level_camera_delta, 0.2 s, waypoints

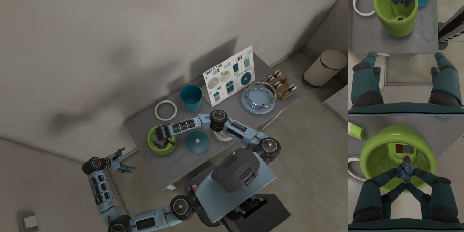R -189 1117 326, -23 96 13, -47 1 -88, 27, tips 19 -21 130, 19 22 131, -19 6 132, -19 -6 132. L -368 1047 188, 43 87 26, 52 0 -85, 112, tips 19 66 131, 19 -66 131, -19 -66 131, -19 66 131. Base. Camera 1313, -8 91 40, 100 9 0

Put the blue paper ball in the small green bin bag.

R490545510497506498485t500503499i500493498m500490496r500509495 L500500500500500500500m500500500 B500499500
